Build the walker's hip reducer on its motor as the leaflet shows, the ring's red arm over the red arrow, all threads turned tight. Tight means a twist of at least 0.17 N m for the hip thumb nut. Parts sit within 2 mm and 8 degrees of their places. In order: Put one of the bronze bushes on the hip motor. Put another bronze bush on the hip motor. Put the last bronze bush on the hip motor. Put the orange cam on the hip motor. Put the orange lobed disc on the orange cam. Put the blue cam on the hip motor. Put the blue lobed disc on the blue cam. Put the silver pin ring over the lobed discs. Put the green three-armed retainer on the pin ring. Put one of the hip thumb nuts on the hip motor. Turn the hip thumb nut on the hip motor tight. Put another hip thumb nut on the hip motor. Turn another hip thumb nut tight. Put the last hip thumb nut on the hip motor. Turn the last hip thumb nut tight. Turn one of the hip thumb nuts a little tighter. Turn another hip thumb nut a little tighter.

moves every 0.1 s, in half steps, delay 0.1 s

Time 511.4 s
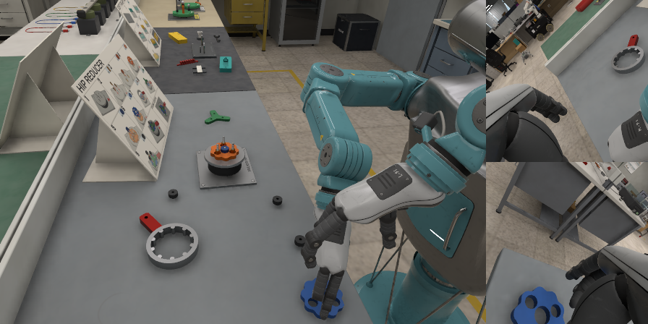C536 R539629333499600500471500404083t515490623i522603625m504572620e547577429 L538589320499600500598501521096t515512623i521394624m504394625e606572276

Rm502523501
hold
hold
R502504500t500503501i500499500m500499500
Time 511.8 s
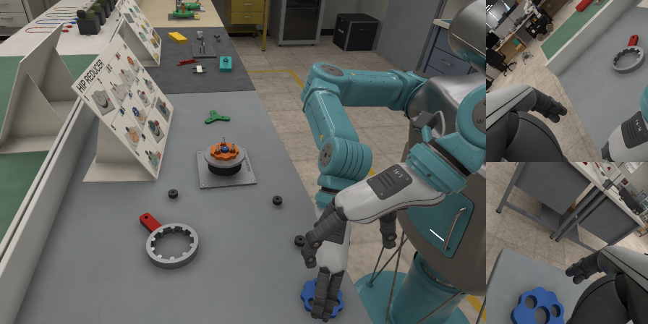C536 R539629333499600500471500404096t515488623i524606624m507606625e547577429 L538589320499600500598501521096t515512623i521394624m504394625e606572276

R504520501500500498500t500506501i500495501m500495500e496520499
R504538501i500495501e492540502
R502542500i500496501m500495500e494540501
R500538500t500505501i500497500m500498500e496534501
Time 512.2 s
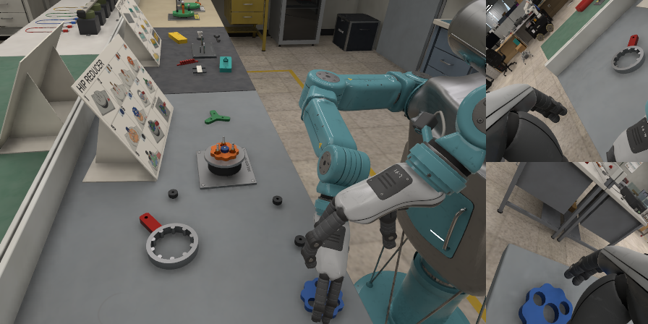C536 R539635333500600500471500404092t516494624i524600626m507601625e546584429 L538589320499600500598501521096t515512623i521394624m504394625e606572276

R500522500t499500500i500499500m500498500e498522500
hold
hold
Rt500503500i500497500m500497500
Rt500509500i500492500m500491500
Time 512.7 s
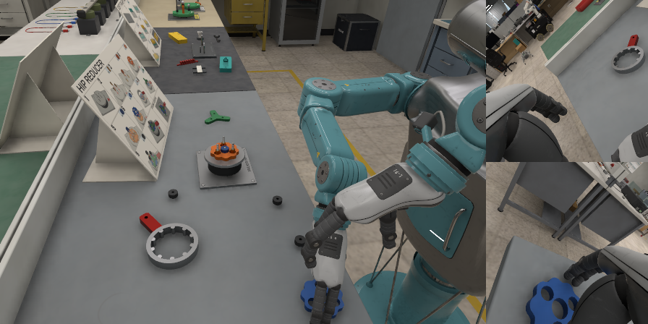C536 R539638333500600500471500404090t515494624i524599625m507600625e546586430 L538588320499600500598501521096t515512623i521394624m504394625e606572276

Rt500512500i500489500m500488500
Rt500505500i500497500m500498500
Rt500504500i500498500m500497500
Rt501508500i500496500m500496500
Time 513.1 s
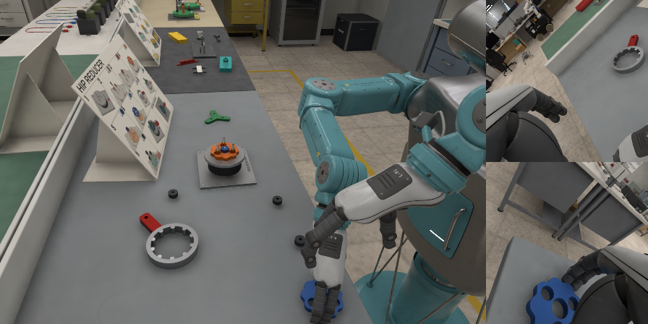C536 R539638334500600500471500404071t515505624i524590626m507591625e546586430 L538589320499600500598501521096t515512623i521394624m504394625e606572276

Rt501509500i500495500m500494500
Rt500509500i500495500m500494500
Rt500509500i500494500
Rm500494500
hold
R500498502
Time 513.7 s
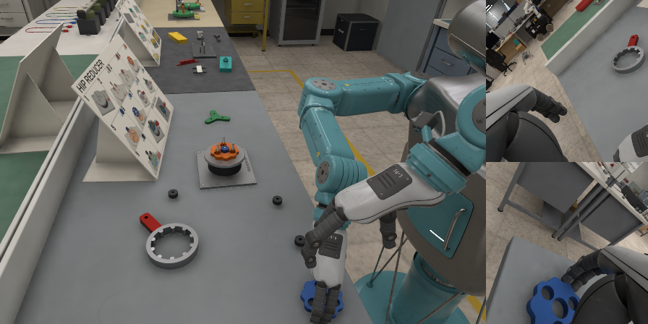C536 R539638333500600500471500404068t515506624i524588625m507589625e546586430 L538589320499600500598501521096t515512623i521394624m504394625e606572276

R500478502
R495454507
R486434529
R472426555500498500500
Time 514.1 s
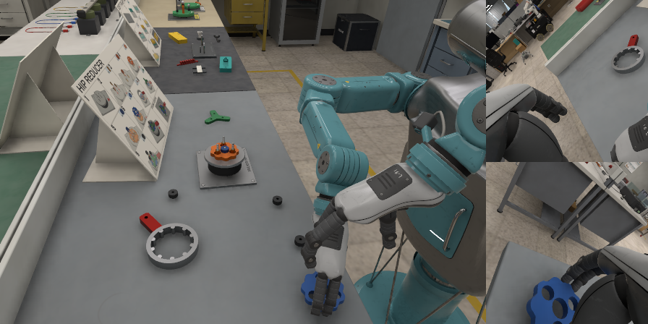C536 R538629336500600500471500404068t515506624i524588625m507588625e545582432 L538589320499600500598501521096t515512623i521394624m504394625e606572276

R460422575
R453426589502496500500e488470582
R449442602502494500500e490478590
R445460611e493492595
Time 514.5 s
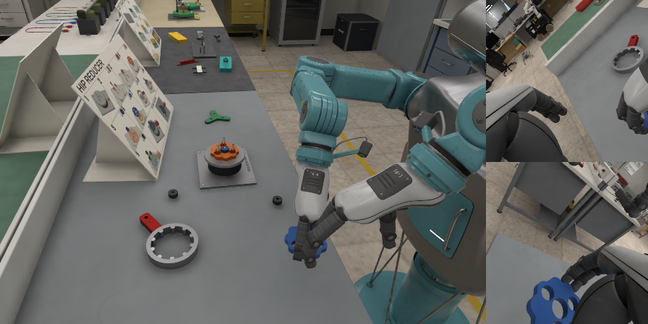C536 R530615352500600500473500404067t515506624i524588625m507588625e543578444 L538588320499600500598501521096t515512623i521394624m504394625e606572276

R440480616502496500500e497506596
R440492618502494500500e503512595
R440500618502494498500
R440500618502494498500
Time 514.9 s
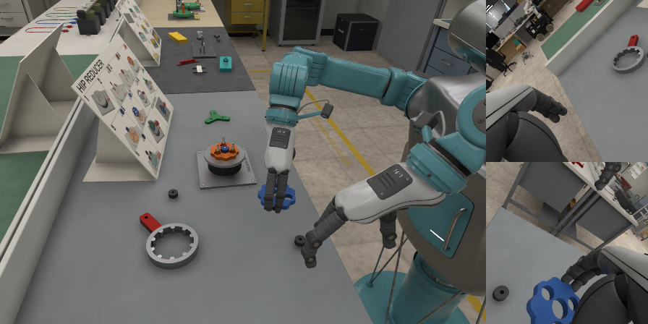C536 R517611377500600500476500403067t515506624i524588625m507588625e542578465 L538589320499600500598501521096t515512623i521394624m504394625e606572276

R440502618502494500500
R440500616
R440500616502496500500e517508554
R442500616502496500500e515504544
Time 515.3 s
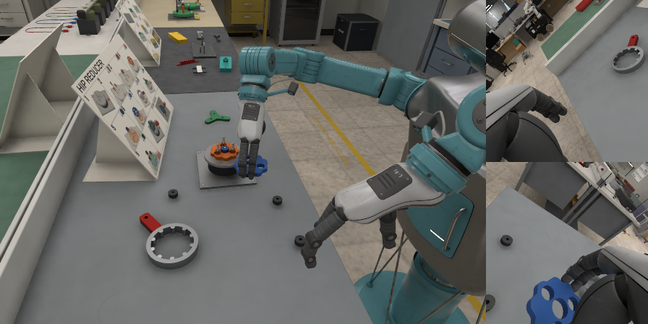C536 R504611402500600500480500402067t515506624i524588625m507588625e545583481 L538589320499600500598501521096t515512623i521394624m504394625e606572276

R443500612500496500500e516504538
R448504605500496500500
R456514586
R468524564
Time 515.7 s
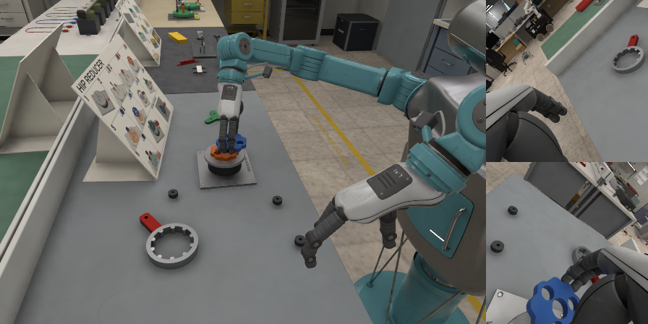C536 R492613427500600500483500401067t515506624i524588625m507588625e548585490 L538588321499600500598501521096t515512623i521394624m504394625e606572276

R482532534
R494534511
R498522500
hold
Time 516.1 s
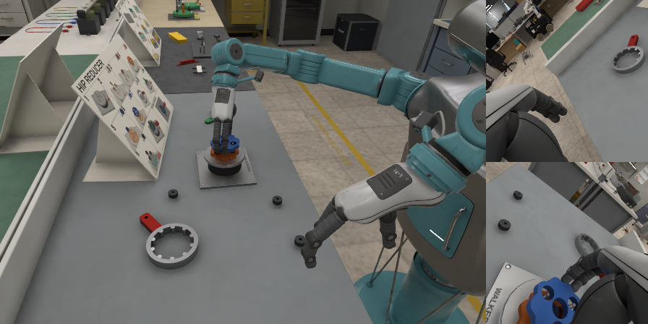C536 R489619432500600501483501401067t515506624i524588625m507588625e549588491 L538589320499600500598501521096t515512623i521394624m504394625e606572276

hold
hold
R502500498500500502500
R502500498501498506500
R500502498501498506500
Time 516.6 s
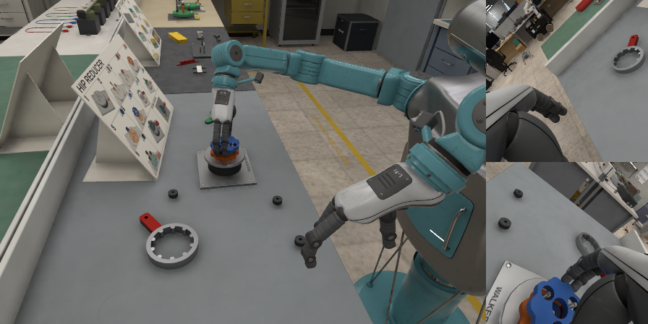C536 R489619431499600501483501401067t515506624i524588625m507588625e549588492 L538589320499600500598501521096t515512623i521394624m504394625e606572276

R500504498
R500508500
R500510500
R500510500
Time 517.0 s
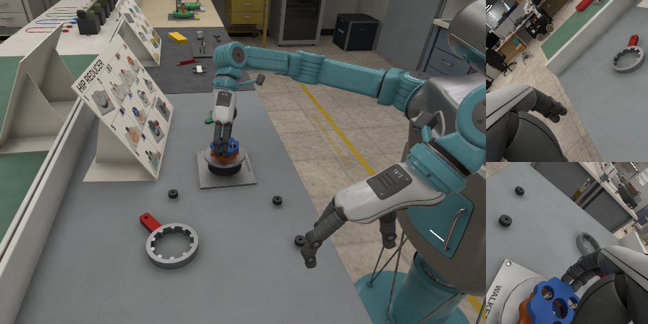C536 R489620431497600501484501401067t515506624i524588625m507588625e549589492 L538589320499600500598501521096t515512623i521394624m504394625e606572276

R500510500
R500510500t501510500i498495500m500496499
R500510500
R500506500
